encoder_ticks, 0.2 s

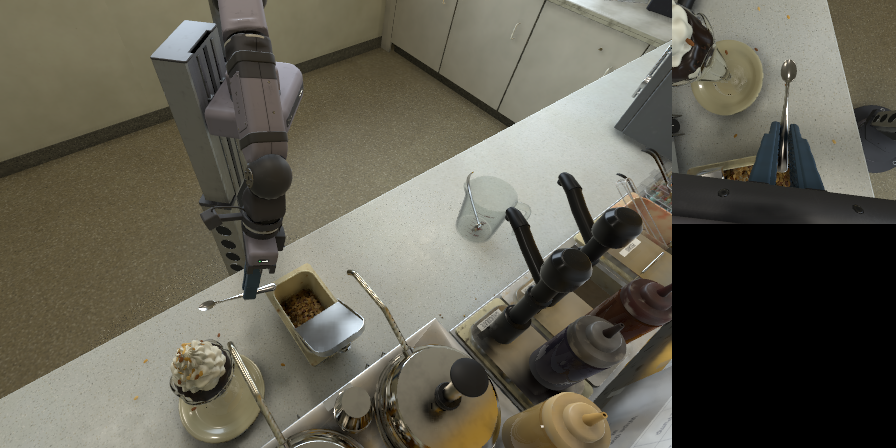R joints 67 37 92 -24 43 -74, 188 -497 135, -19 -26 -95, -42 89 -16, 13. Torso joints 910. Camera 402 -811 806, -9 60 -79, 98 17 3
2812,2472,3100,1777,2536,1202,13,910

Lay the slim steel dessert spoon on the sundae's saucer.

2848,2560,3000,1766,2505,1175,0,910
